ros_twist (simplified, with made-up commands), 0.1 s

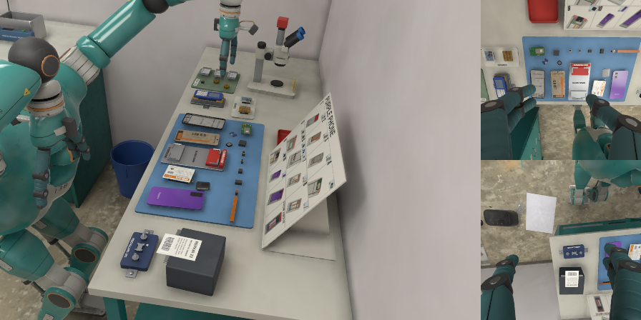R 307 -251 275, 0 0 -100, 0 100 0, 126, tips 0 -75 146, 12 74 147, -12 74 147. L 525 307 302, 0 0 -100, 0 -100 0, 76, tips 0 47 145, 12 -46 147, -12 -46 147. Base. Camera 694 -777 782, -7 79 -60, 98 15 9

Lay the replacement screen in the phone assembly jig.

right_twist: {linear: {x: 0.000, y: 0.000, z: 0.000}, angular: {x: 0.00, y: 0.00, z: 0.00}}
right_gripper: {position: 0.126}
right_thumb: {thumb_x: 0.000, thumb_y: 0.000, thumb_z: 0.000}
right_index: {index_x: 0.000, index_y: 0.000, index_z: 0.000}
right_middle: {middle_x: 0.000, middle_y: 0.000, middle_z: 0.000}
left_twist: {linear: {x: 0.000, y: -0.003, z: -0.015}, angular: {x: 0.00, y: 0.00, z: 0.00}}
left_gripper: {position: 0.077}
left_thumb: {thumb_x: 0.000, thumb_y: 0.000, thumb_z: 0.000}
left_index: {index_x: 0.000, index_y: 0.000, index_z: 0.000}
left_middle: {middle_x: 0.000, middle_y: 0.000, middle_z: 0.000}
cmd_vel: {linear: {x: 0.000, y: 0.000}, angular: {z: 0.00}}
